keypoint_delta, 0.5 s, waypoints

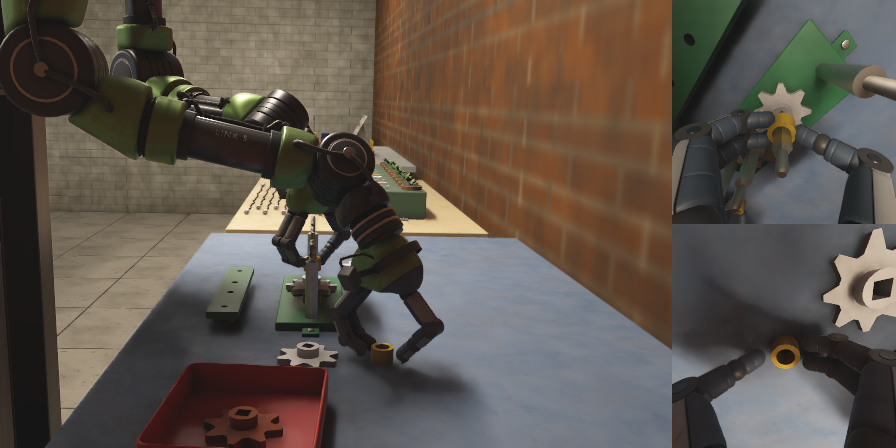R 65 313 790, 0 100 0, -83 0 55, 36, tips 0 -27 129, 12 26 130, -12 26 131. L -31 264 1043, 0 100 0, 78 0 62, 18, tips 0 17 129, 12 -17 130, -12 -18 130. Base. Camera 320, 0 18 98, 100 -2 0

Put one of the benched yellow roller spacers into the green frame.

R500500500504500497496500502t500500500i500500500m500500500 L500516500489501491512501510t500493497i500508495m500507496 B500500500
